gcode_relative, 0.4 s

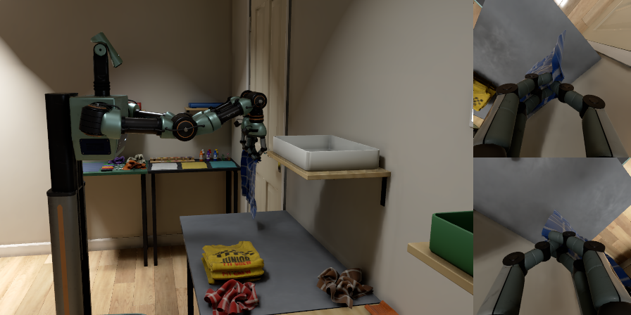R 687 -90 1103, 3 5 -100, -71 70 2, 0, tips 0 2 141, 12 3 143, -12 -5 145. L 684 101 1105, 4 -6 -100, 71 71 -1, 0, tips 0 6 145, 12 -8 145, -12 -5 147. Base. Camera 431 -1788 1413, 10 98 -18, 100 -10 1

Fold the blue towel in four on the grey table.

T1 G91 G1 X8.5 Y-0.1 Z-2.8 A0.6 B-2.0 C0.1 S0.0
T2 G91 G1 X8.5 Y-0.7 Z-3.8 A-0.4 B-1.5 C-0.1 S0.4
